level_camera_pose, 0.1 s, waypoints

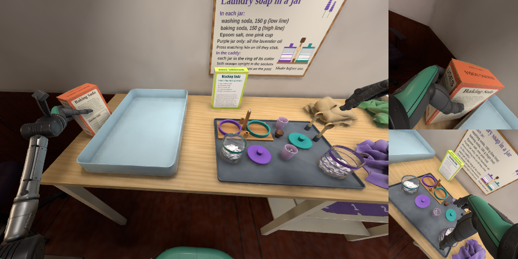R 410 207 240, 0 100 -1, -21 1 98, 96, tips 15 -12 123, 21 106 124, 4 106 125, -13 107 122, -28 104 102. L -509 359 504, 29 43 86, 95 0 -32, 54, tips 15 -5 124, 21 -74 125, 4 -75 125, -13 -76 121, -27 -86 110. Base. Head 3 37. Camera 497, 0 70 72, 100 1 0
R603552310500600499479501598096t500500500i500500500m500500500r500500500l500500500 L373590376529543586595500468054t500500500i500500500m500500500r500500500l500500500 B500500500 E500500

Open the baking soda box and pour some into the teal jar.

R603552310499600499479500598096 L373589376529543586595500468040t501469496i500517496m500510497r500504499l499497499
